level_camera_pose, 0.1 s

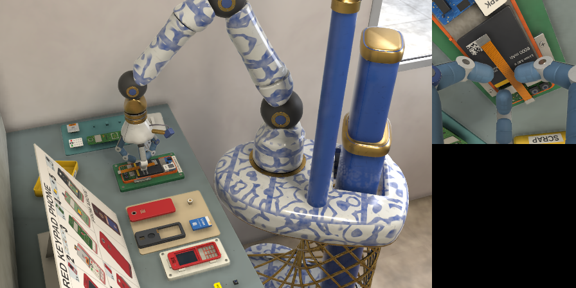R -210 965 1220, 1 100 -1, -67 0 -74, 25, tips 0 -20 133, 18 10 132, -18 11 132. Base. Camera 1000, 0 59 80, 100 0 0
R448741555501600499433500426025t500500500i500500500m500500500 B500500500

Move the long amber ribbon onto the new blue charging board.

R447742555500600500435500424025
